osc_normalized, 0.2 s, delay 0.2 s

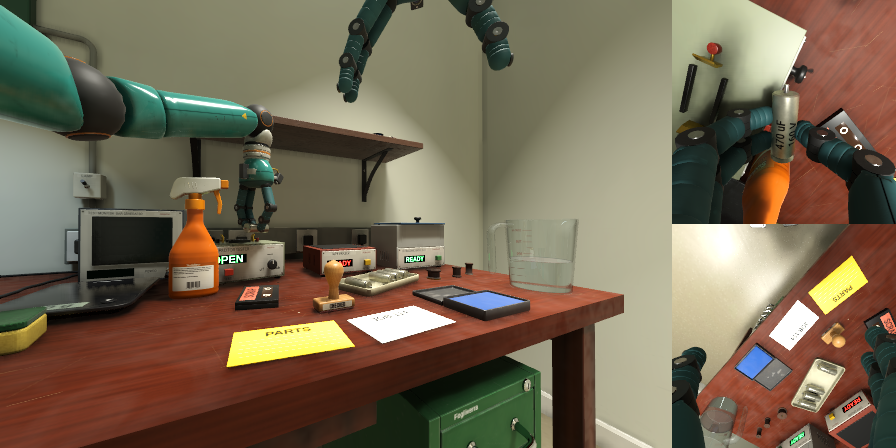R 437 41 294, 0 0 -100, 0 100 0, 126, tips 0 -75 146, 12 74 147, -12 74 147. L 637 398 134, 3 3 -100, -20 -98 -4, 14, tips 0 16 145, 12 -15 146, -12 -15 146. Camera 170 31 132, 94 34 1, 34 -94 0

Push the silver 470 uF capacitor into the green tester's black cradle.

[0.000, 0.000, 0.000, 0.000, 0.000, 0.000, -1.00, 0.000, 0.000, 0.000, 0.000, 0.000, 0.000, 0.000, 0.000, 0.000, 0.034, 0.133, -0.007, -0.001, 0.004, -0.204, 1.00, 0.000, 0.000, 0.000, 0.000, 0.000, 0.000, 0.000, 0.000, 0.000]
